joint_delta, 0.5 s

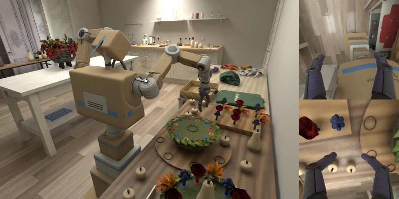R joints 122 -4 107 100 66 28 3, 351 -502 117, -2 -6 -100, -98 20 1, 64, tips 0 -41 146, 0 40 146. L joints 154 17 -93 110 -81 60 -84, 252 130 315, 0 0 -100, 0 -100 0, 126, tips 0 75 146, 0 -74 147. Torso joints 433. Base. Camera -679 -744 648, 76 50 -42, 53 -85 -4

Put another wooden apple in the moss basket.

R480472651363469519851501t500500500i500500500 L500501501501500500501500 B500500500
